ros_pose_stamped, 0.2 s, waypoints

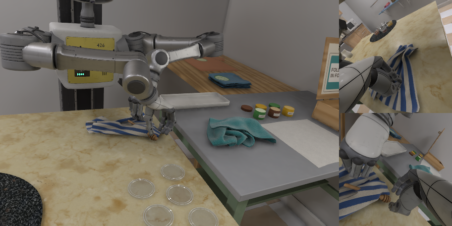R 647 94 806, 0 0 -100, -17 99 0, 28, tips 15 29 134, 25 73 136, 7 73 136, -11 74 131. L 499 84 788, -6 7 -100, -57 82 9, 0, tips 18 -47 132, 26 -57 136, 6 -54 135, -11 -55 131. Base. Camera 1307 -284 1245, -76 48 -44, 48 87 13
right_pose: {position: {x: 0.6467, y: 0.0938, z: 0.8065}, orientation: {x: 0.085, y: -0.996, z: 0.000, w: 0.002}}
right_gripper: {position: 0.0280}
right_thumb: {thumb_x: 0.0150, thumb_y: 0.0285, thumb_z: 0.1340}
right_index: {index_x: 0.0252, index_y: 0.0726, index_z: 0.1357}
right_middle: {middle_x: 0.0066, middle_y: 0.0728, middle_z: 0.1356}
right_ring: {ring_x: -0.0112, ring_y: 0.0736, ring_z: 0.1313}
left_pose: {position: {x: 0.4994, y: 0.0844, z: 0.7883}, orientation: {x: 0.299, y: -0.953, z: -0.043, w: 0.016}}
left_gripper: {position: 0.0000}
left_thumb: {thumb_x: 0.0181, thumb_y: -0.0468, thumb_z: 0.1317}
left_index: {index_x: 0.0265, index_y: -0.0566, index_z: 0.1364}
left_middle: {middle_x: 0.0065, middle_y: -0.0539, middle_z: 0.1345}
left_ring: {ring_x: -0.0112, ring_y: -0.0550, ring_z: 0.1314}
base: {forward: 0.0000, left: 0.0000, turn_left: 0.000}

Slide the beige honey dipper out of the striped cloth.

right_pose: {position: {x: 0.6521, y: 0.0946, z: 0.7974}, orientation: {x: 0.064, y: -0.998, z: -0.001, w: -0.002}}
right_gripper: {position: 0.0246}
right_thumb: {thumb_x: 0.0149, thumb_y: 0.0305, thumb_z: 0.1330}
right_index: {index_x: 0.0252, index_y: 0.0706, index_z: 0.1357}
right_middle: {middle_x: 0.0066, middle_y: 0.0718, middle_z: 0.1346}
right_ring: {ring_x: -0.0112, ring_y: 0.0704, ring_z: 0.1313}
left_pose: {position: {x: 0.5001, y: 0.0842, z: 0.7835}, orientation: {x: 0.300, y: -0.953, z: -0.043, w: 0.016}}
left_thumb: {thumb_x: 0.0184, thumb_y: -0.0468, thumb_z: 0.1320}
left_index: {index_x: 0.0253, index_y: -0.0552, index_z: 0.1352}
left_middle: {middle_x: 0.0067, middle_y: -0.0550, middle_z: 0.1345}
left_ring: {ring_x: -0.0112, ring_y: -0.0551, ring_z: 0.1314}
